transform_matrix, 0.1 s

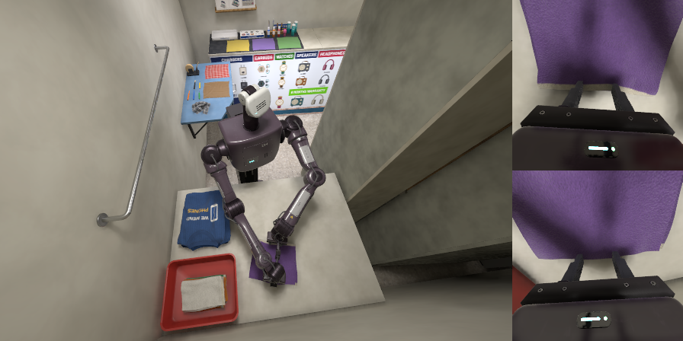R 682 -157 40, 11 -7 -99, 52 85 0, 54. L 522 -59 40, 11 -7 -99, -52 -85 0, 54. Base. Camera 671 -229 1212, -48 19 -85, 40 92 -2
right matrix: -0.846 0.521 0.110 0.682 0.517 0.853 -0.065 -0.157 -0.128 0.001 -0.992 0.040; gripper: 0.054
left matrix: 0.845 -0.523 0.109 0.522 -0.519 -0.852 -0.067 -0.059 0.128 0.000 -0.992 0.040; gripper: 0.054
base: 0.000 0.000 0.000

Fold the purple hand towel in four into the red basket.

right matrix: -0.851 0.514 0.109 0.683 0.510 0.858 -0.064 -0.157 -0.127 0.001 -0.992 0.028
left matrix: 0.851 -0.515 0.104 0.524 -0.512 -0.857 -0.058 -0.062 0.119 -0.004 -0.993 0.028
